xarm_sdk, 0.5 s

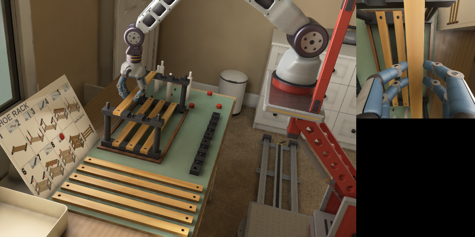R 783 151 189, 0 -1 -100, 100 1 0, 27, tips 18 -21 147, 18 21 146, -18 21 146, -18 -21 146. Base. Camera 327 1425 855, 17 -86 -49, -96 -25 11
arm.set_servo_cartesian([783.0, 151.1, 188.9, 179.9, 0.6, 90.4])
arm.set_gripper_position(180)
arm.move_thumb(18.5, -21.2, 146.5)
arm.move_index(18.4, 21.5, 146.5)
arm.move_middle(-18.4, 21.2, 146.5)
arm.move_ring(-18.4, -21.4, 146.3)
base.move(0.0, 0.0, 0.0)

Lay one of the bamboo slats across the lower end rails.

arm.set_servo_cartesian([783.3, 151.0, 200.1, 179.9, 0.7, 90.4])
arm.set_gripper_position(234)
arm.move_thumb(18.5, -24.8, 146.2)
arm.move_index(18.4, 25.6, 146.4)
arm.move_middle(-18.4, 26.3, 146.2)
arm.move_ring(-18.4, -26.3, 146.0)
